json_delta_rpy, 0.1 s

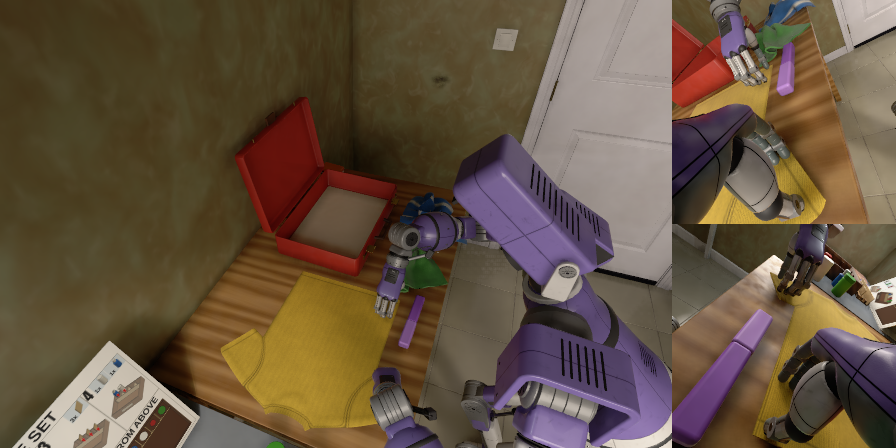R 422 -117 16, 0 0 -100, 10 100 0, 43, tips 15 18 125, 21 76 125, 3 76 125, -12 77 122. L 357 151 16, 0 0 -100, -33 94 0, 44, tips 15 -17 124, 21 -76 125, 4 -76 125, -12 -76 122. Base. Camera 294 601 1009, 28 -68 -67, -94 -35 -3

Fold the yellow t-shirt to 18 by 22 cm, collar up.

{"right": {"position": {"x": 0.0, "y": 0.4, "z": 0.0}, "grip": 0.35}, "left": {"grip": 0.37}}
